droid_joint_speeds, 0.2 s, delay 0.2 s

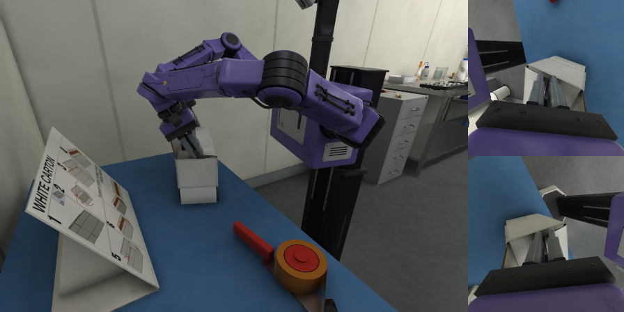R joints 139 27 35 91 9 -110 -17, 442 -189 183, -46 6 -89, -88 10 46, 13. L joints 119 14 59 72 7 -125 -6, 474 76 183, -46 5 -89, 88 -10 -46, 13. Torso joints 648. Base. Camera 553 736 473, -26 -87 -42, -96 28 1

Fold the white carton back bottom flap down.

[0.16, 0.01, -0.01, 0.06, 0.11, -0.10, 0.08, 0.81, 0.13, 0.04, 0.00, 0.09, 0.11, -0.06, 0.07, 0.80, 0.001, 0.000, 0.000, 0.00]
